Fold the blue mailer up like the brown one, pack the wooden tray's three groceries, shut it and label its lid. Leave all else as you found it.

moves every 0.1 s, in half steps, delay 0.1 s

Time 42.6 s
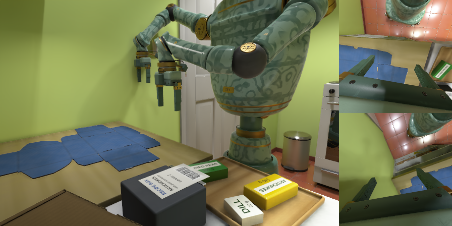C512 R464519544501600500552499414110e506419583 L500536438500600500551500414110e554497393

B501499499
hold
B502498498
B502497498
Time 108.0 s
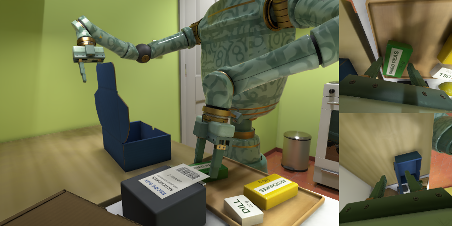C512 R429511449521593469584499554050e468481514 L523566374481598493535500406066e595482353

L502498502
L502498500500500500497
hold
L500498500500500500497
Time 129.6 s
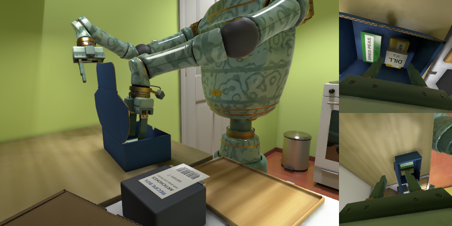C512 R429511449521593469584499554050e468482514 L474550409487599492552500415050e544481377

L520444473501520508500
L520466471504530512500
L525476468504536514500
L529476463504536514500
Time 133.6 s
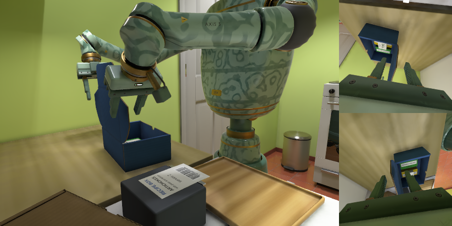C512 R436527438519593469585500553045e473489508 L474528376466577554415500447047e563482362

R500498502500500500500
R500498502
R500498500500500500476 L502498500500500500476
hold
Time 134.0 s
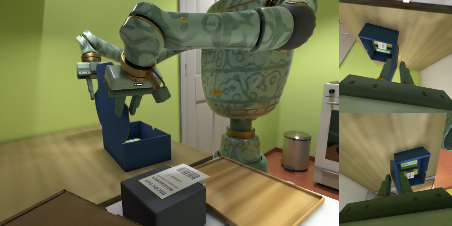C512 R436527438519593468585500552010e473489508 L473528376466577554415500447009e563482362

hold
hold
R505500503500508500500 L504500501498492502500
R511500506498522502500 L509500507498476502500
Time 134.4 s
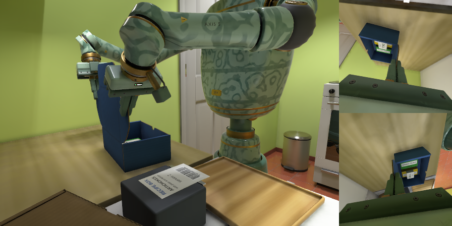C512 R436527438519593468586500552002e473490508 L474528376466577554415500447002e564482362

R518500509497534505500 L516500510497464505500
R520500509496538503500 L518500511499462504500
R519500507496540503500 L516500512499462504500
R517500505496540503500e515534530 L514500514499460504500
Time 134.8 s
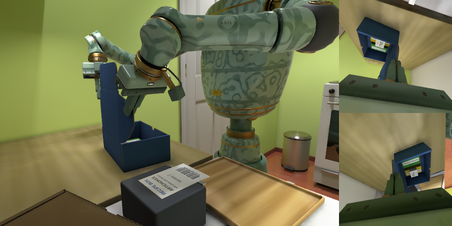C512 R439527439509593463595503530002e475497517 L476528378452576543431497428002e577483357

R517500505496538503500 L514502514499462504500
R519500505496538503500 L514502514499464504500
R519500503494538503500 L513502516498462502500
R519500503494540501500 L513502516500462502500
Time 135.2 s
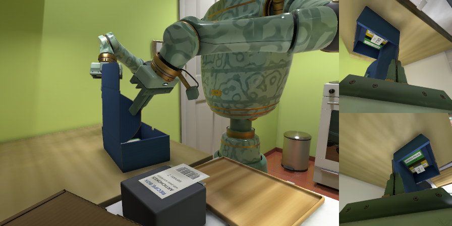C512 R443527440496591460600506502002e478503522 L479528381439574527454494412002e585483355

R518500501494538501500 L511504517501462504500
R518500501494538501500 L509504517501462504500
R518500499494538501500 L507504517499462504500
R518500497494538501500 L507504517501462504500
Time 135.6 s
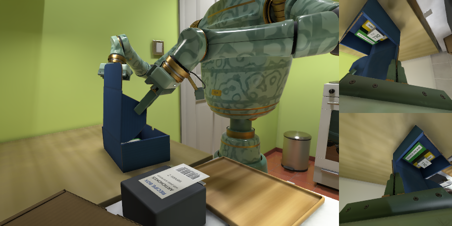C512 R447528440483590459596507474002e480507524 L481528385431571509480493402002e587487356

R518500497492538503500 L507506517501462504500
R518502497492538503500e523522492 L505506517501464504500
R517502495490538503500e524524488 L505506517499464506500
R517502495490536503500e526524488 L505506517499464508500
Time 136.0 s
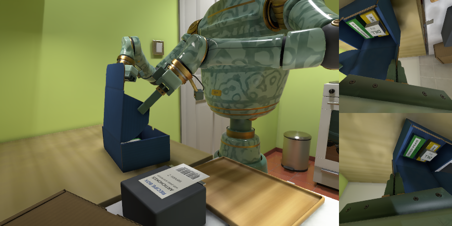C512 R450528439470587462585506448002e485512523 L482529389427568490508494400002e585495360

R517502495488536504500e526524488 L503508518499464508500
R517504495488536504500e528522486 L501508518499464508500
R519504493488536504500e530522483 L501510518500462510500
R517504493488536504500e530520481 L501508518502464510500
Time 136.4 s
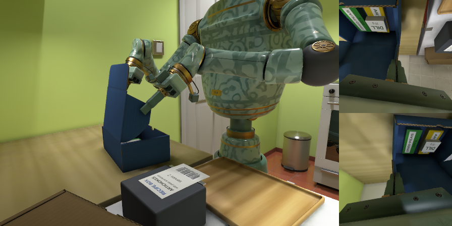C512 R454529438457584465568504427002e491517520 L482530393427562470535496406002e580505368

R517506495485534506500 L503512518498468512500
R520512499482528513500 L507518517495472519500
R523516503479520519500 L511522517489478524500
R524520509478510526500 L515526516484488529500
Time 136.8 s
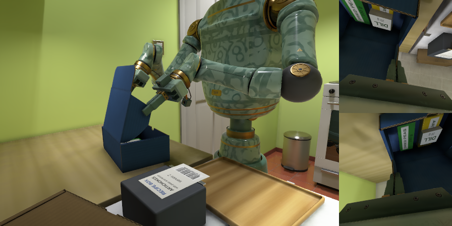C512 R457532437443576467549499413002e497521521 L483532396428551454555502417002e579514378

R522524511478504530500 L516530512480494529500e522518513
R522528511479500532500 L518532509478498530500e520514509
R518528509481498533500 L515532506476500530500e516514512
R516530510481496533500 L513534506474500528500e513514516
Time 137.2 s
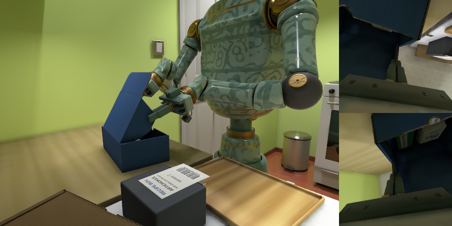C512 R461537439428556459547496412002e500524533 L486538399420527446557505418002e584518380

R513524508486496526500 L509528505479500521500
hold
R506502501 L502506500
hold
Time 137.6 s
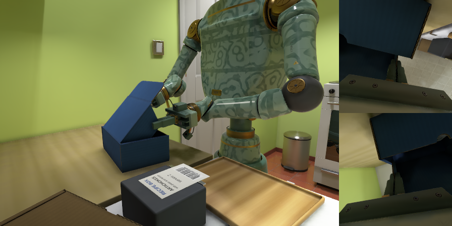C512 R463541441421541455548496413002e501524538 L487542400417511445556505417002e585519382

L500502498496498499500
hold
hold
R502498500500498500520
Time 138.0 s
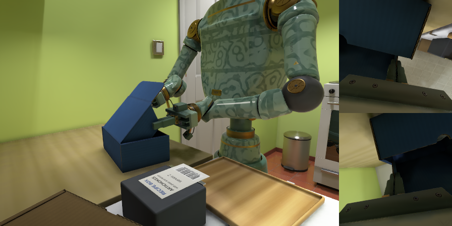C512 R463541441421541455548496412002e501524538 L487542400417511445555505417002e585519382

hold
hold
hold
R514490512
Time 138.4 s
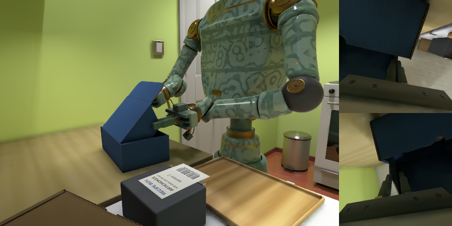C512 R464541441421541454549496413022e501524538 L487542400417510445556504417002e585519382

R542472534502498500500e514506528
R542462548508494501500e505498544
R512466549519484503500e477478550
R481470545527478506500e454460554
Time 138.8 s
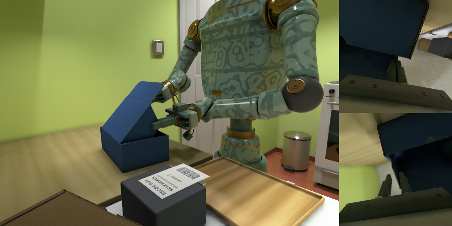C512 R470535448423542453552500415022e501523546 L487542400417510445556504417002e585519382

R467468548531476505500e444448557
R468464543531476505500
R475458532531474505500
R480454517531474505500
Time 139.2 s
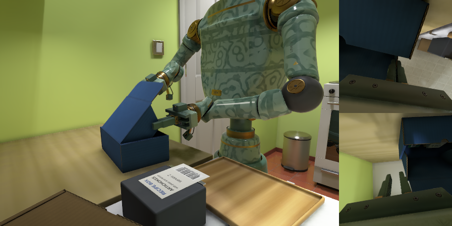C512 R464529457430550449566520428022e490512556 L487542400417510445556504417002e585519382

R486454502529476506500
R492450489529476506500
R495446481529476506500e455462460
R498442474531476505500e454462448
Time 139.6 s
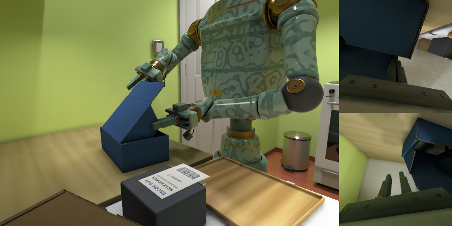C512 R462518457437558448577536447022e481504553 L487542400417510445556504417002e585519382

R499442470531476505500e456462440
R503446465529476504540e462462435
R506454459529476504500
R511468454529476506500
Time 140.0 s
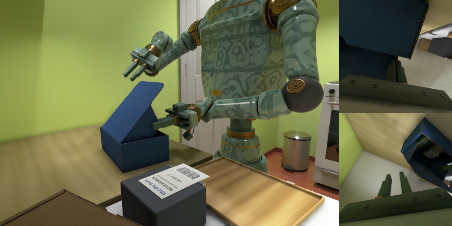C512 R462507450443566451582548470052e472496540 L487542400417510445556504417002e585519382

R515480453531476505500
R517490451531476505500
R520498448529474506500
R524504444529474506500
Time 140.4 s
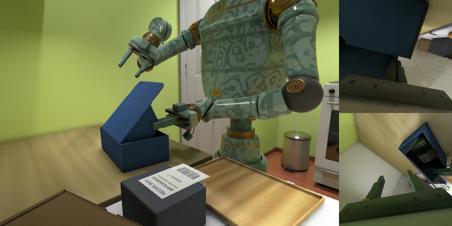C512 R465503440449574457583556497062e469490524 L487542400417510445556504417002e585519382

R525506439529476506500
R525506439529476506500
R525506439529476506500
R524506446529476504500
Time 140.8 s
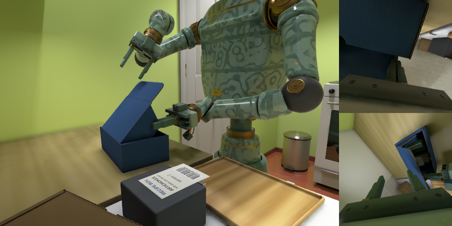C512 R470505428453581465579557525062e471484508 L487542400417510445556504417002e585519382

R521508454525478504500
R526516472519482503500
R536530495
R540540510502498500500
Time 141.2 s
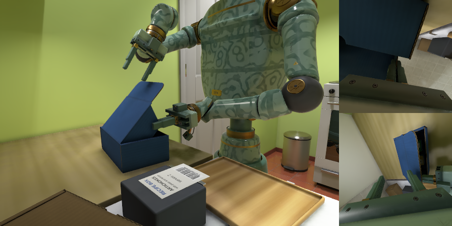C512 R475507420455585472572553544062e474482499 L487542400417510445556504417002e585519382

R535540515
R526542512
R520548509e512538512
R511554506
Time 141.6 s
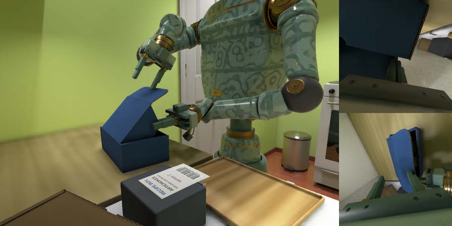C512 R481516422454584472572554545061e475488501 L488542399417509445556504417002e585519382

R502556500
R493552497
R487542494
R485532492
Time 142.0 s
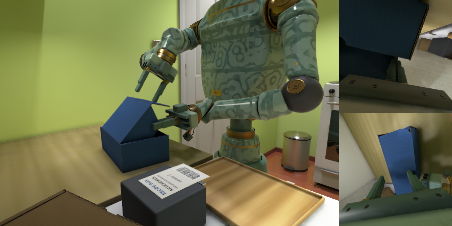C512 R481526422455585472572553545061e477494503 L488542399417509445556504417002e585519382

R487522494
R496504499
R509486507
R516468510
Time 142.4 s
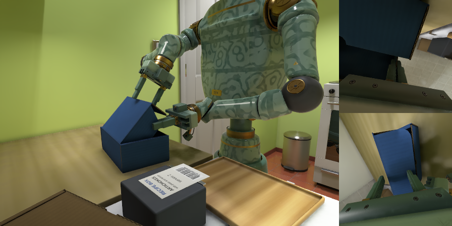C512 R480529421455585472572553545062e478494503 L487542399417510445556504417002e585519382

R516456510
R511460506 L500500500500500498516
R505478503
hold
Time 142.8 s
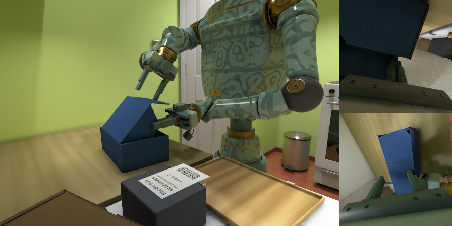C512 R482521423455585472572553545062e476491502 L487542399417511445555504417017e585519382

hold
L520496513
L552492537
L567496526499502496500
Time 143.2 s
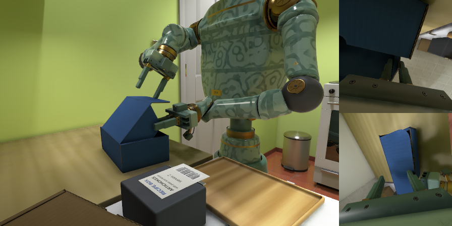C512 R482521423455585472572553545062e476491502 L490542401417511445556503417018e588520383

L556508483500506488500e543478463
L519516451500506486482
L476518449
L457514470
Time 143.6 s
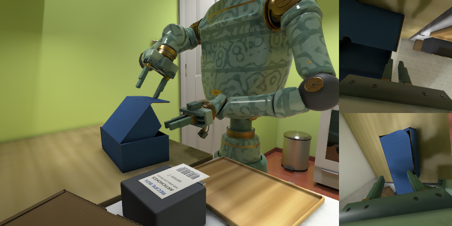C512 R482521423455585472572553545062e476491502 L498544397416517448553500415000e592516376

L467508497
L483512511
L493520509
L499522504
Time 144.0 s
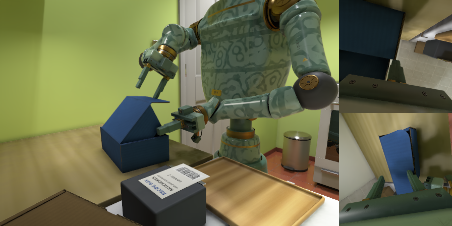C512 R482521423455585472572553544062e476491502 L492547396417517448553499415000e589517379

L502514500
L502508500
hold
hold
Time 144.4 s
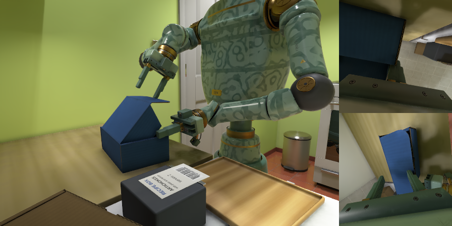C512 R482521423455585472572553544062e476491502 L491548397416516447553500415000e589518379

hold
hold
R502498502
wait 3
R498522500500498500500
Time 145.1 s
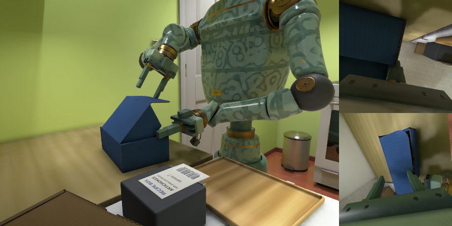C512 R483521423455585472572553544062e476491502 L491548397416516448553500415000e589518379

R496544501500496500500
R491550497
R487546494
R482538491500498502500
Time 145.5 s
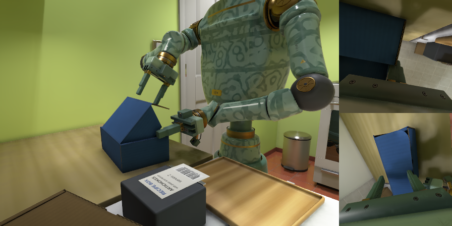C512 R482529423456585471572553546062e478495504 L492548397416516448553500415000e589518379

R480532489
R478524489
R478522489500500500500
R485526492505500493500
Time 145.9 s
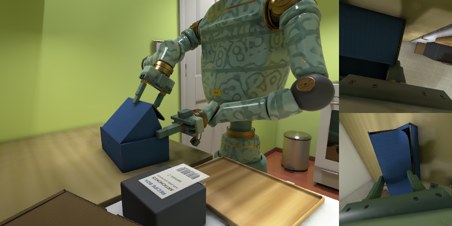C512 R478535421456585471571553546062e479497504 L492548397416516447553500415000e589518379

R493532495510500484500
R497538496515500478500
R498540498516500475500
R498526500511500482500
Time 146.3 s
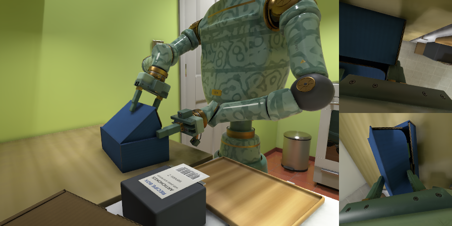C512 R477542420466592478577540550063e480497502 L492548397416516448553500415000e589518379

R498512500
hold
hold
R507510505509500491507
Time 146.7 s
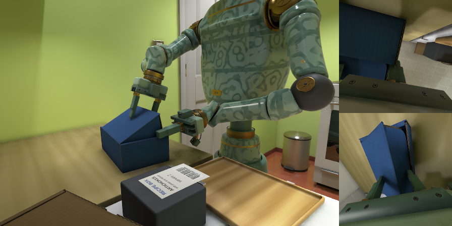C512 R477543420471594481579534551063e480497501 L492548397416516448553500415000e589518379

R514516510515500479500 L504504497
R513516508518500473500 L520482487e516482475
R509518507518500471500 L540458474
R507518505518500473500 L556444467
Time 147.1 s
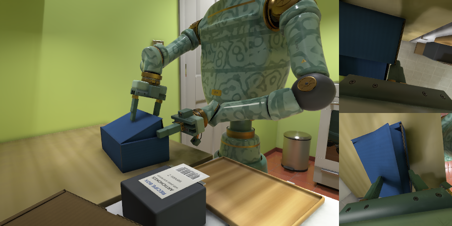C512 R479546421485598490583518553070e481495498 L494546395416517448553500415000e592515375

R507518505518500473500 L562448468
R505516503515500478500 L564452470500500500500
R502516502510500484500 L560454471e553456462
R500514502505500491500 L538470482
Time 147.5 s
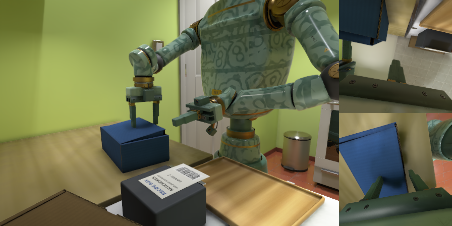C512 R480549422502600501584498554070e483494493 L507535388416518448553500415000e605506367

R500512500
R500508500502500500500
hold
hold
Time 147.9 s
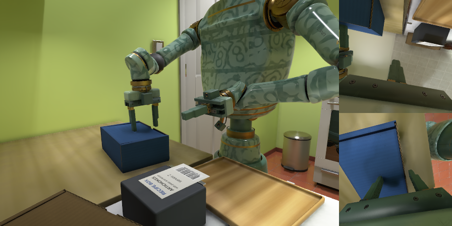C512 R480551422504600503584495554070e484494492 L510533387416517448553500415000e606505366

R491468507 L508502485487504492500
R480436515500500500460 L514504472474508486500
R455432525498500502460 L517504467465510483500
R434454534499500504476 L519502467465510481500
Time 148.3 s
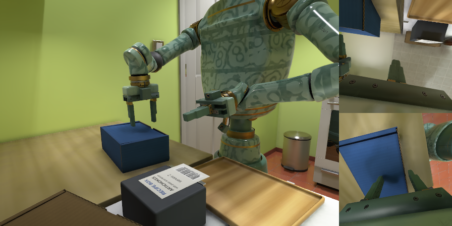C512 R477543424504600503584495554037e479490495 L512533383416516449549486414000e608501363

R421468540499500504500 L517504467465510481500
R419472539497500505500 L517504467465510481500
R421474538 L519504467467508481500e511464482
R425474536498500502500 L519502467467508483500
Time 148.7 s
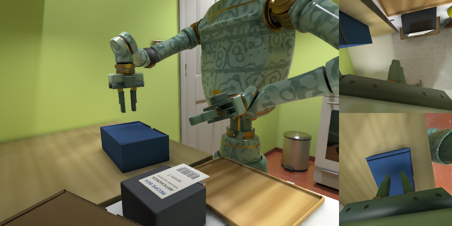C512 R461536432501600501584499555028e473486503 L516534376414515451539458418000e612493359

R451482524 L517504467465510483500
L517506467467510483500
R500500502500500502500 L517504467467508483500
R502500500 L517502467467508481500
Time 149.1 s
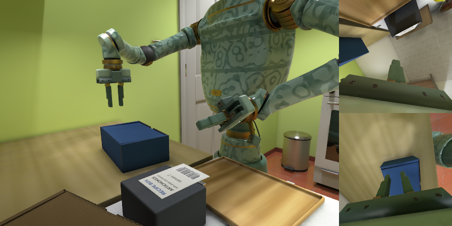C512 R452534435500600500584500555028e472485505 L519535369413514453527435429000e615487356

L516502471467510481500
L514502474465510481500
L514504476465510483500
L511504478467510483500
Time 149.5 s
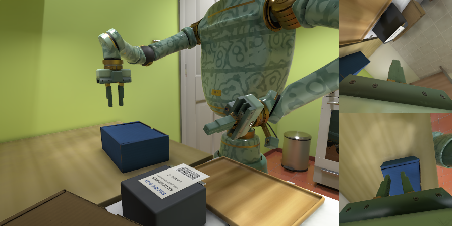C512 R453534435500600500584500555028e472485505 L522536363411515456512416447000e618482355

L509502480467508483500
L507504479467508483524
L504510471465510481500
L499518464465510481500e493488495
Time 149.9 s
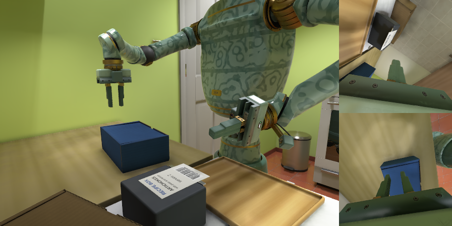C512 R453534435500600500584500555028e472485505 L524537358410515459498405469015e620479355

L487522470467510483500
L479520481469508484500
L485514492480504489500
hold
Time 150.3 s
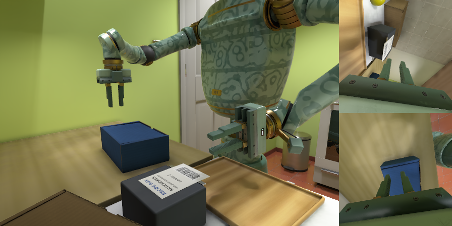C512 R453534435500600500584500555028e472485505 L521542352409517461485401493024e616480354

hold
L500498502500500500500
hold
L498502500
L491518495
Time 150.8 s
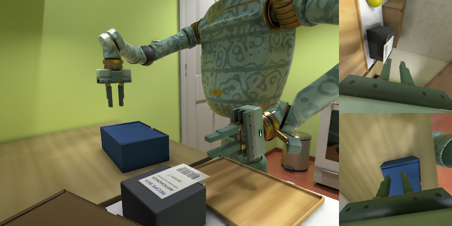C512 R453534435500600500584500555028e472485505 L521542353410517461484401494024e616480354

L485536492500498500500
L476542488500496500500
L472536486
L467522485
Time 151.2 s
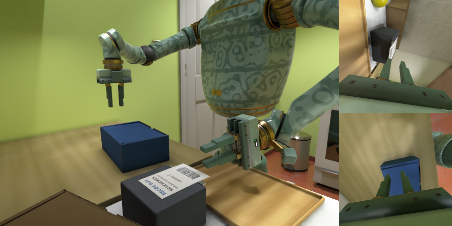C512 R453534435500600500584500555028e472485505 L517549350410517459485401494024e610486355

L469512484500498500500
L478504491
hold
hold
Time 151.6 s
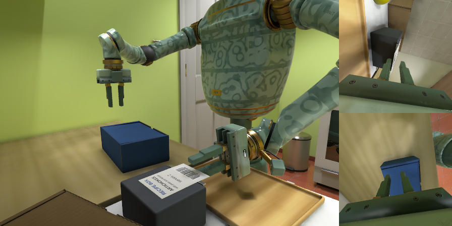C512 R453534435500600500584500555028e472485505 L511552348410516459485401493024e607488356

hold
hold
L502500500500500500476
hold
hold
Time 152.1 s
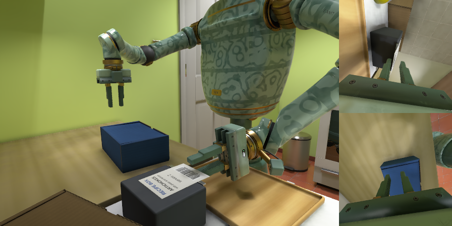C512 R453534435500600500584500555028e472485505 L511552348411517459485401493002e607488356

hold
L502488502
L502470502
L505452503
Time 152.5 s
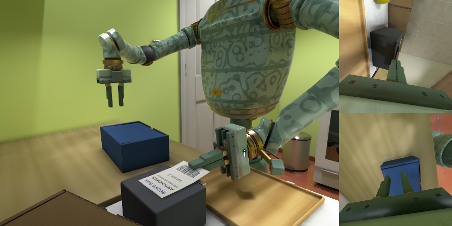C512 R453534435500600500584500555028e472485505 L512550348411517459485401493000e608487355

L507440505e522460486
L509430505
L509420503500500500500
L507432503
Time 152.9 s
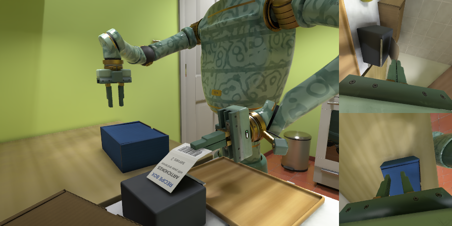C512 R453534435500600500584500555028e472485505 L513537349411517458484401493000e614478353

L503466504
hold
hold
hold
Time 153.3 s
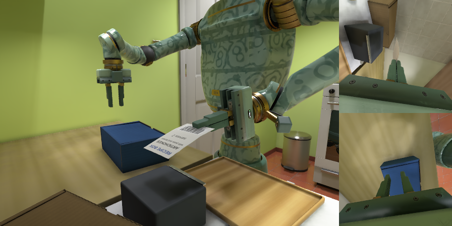C512 R453534435500600500584500555028e472485505 L514531349411517459484401493000e616476353

L480498540500502500500
L458500579500504500500
L444500600500504500500e438542503
L444500600500504500500e431544509
